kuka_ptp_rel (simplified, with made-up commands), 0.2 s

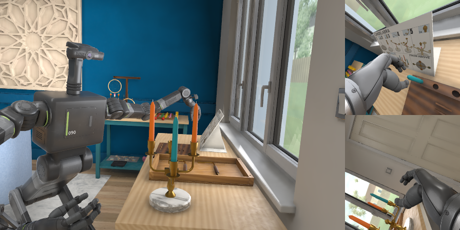R joints 64 59 -86 75 -129 -56 -51, 583 -278 169, 11 90 41, 99 -15 5, 50, tips 15 14 125, 24 79 125, 6 79 125, -10 40 66, -21 39 59. L joints 138 107 -85 59 43 -84 18, 164 879 221, 0 0 -100, -21 -98 0, 32, tips 15 -24 124, 24 -70 125, 7 -70 125, -10 -40 66, -21 -39 60. Torso joints 195. Base. Camera 1130 -647 499, -60 79 -14, 79 61 5

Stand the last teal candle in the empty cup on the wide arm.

R: GRIP(50.0)
L: PTP_REL {A1 -0.04, A2 0.06, A3 -0.17, A4 -0.16, A5 0.12, A6 0.27, A7 -0.03}
L: GRIP(31.1)
